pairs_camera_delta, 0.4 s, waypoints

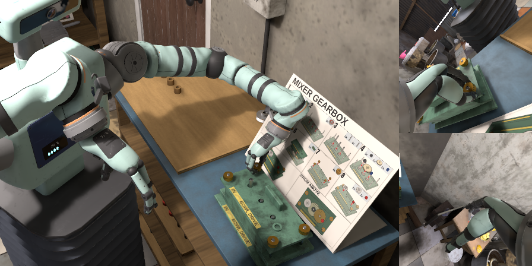R -114 89 718, 0 76 65, 80 39 -45, 81, tips 13 -10 103, 18 89 104, 3 90 105. L 162 96 1289, 0 76 65, 78 -41 48, 18, tips 17 -22 104, 19 -55 106, 5 -51 104. Base. Camera 1848, 0 -76 -65

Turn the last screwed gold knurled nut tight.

R: position x=-1 y=-1 z=+1 rotation rx=-0.1 ry=+0.0 rz=+0.0 | L: position x=-2 y=-3 z=+1 rotation rx=+0.0 ry=+1.3 rz=+1.1 grip=-15 thumb thumb_x=-4 thumb_y=-17 thumb_z=-5 index index_x=+0 index_y=+11 index_z=-3 middle middle_x=+0 middle_y=+6 middle_z=-2 | base forward=+0 left=+0 turn_left=+0.0
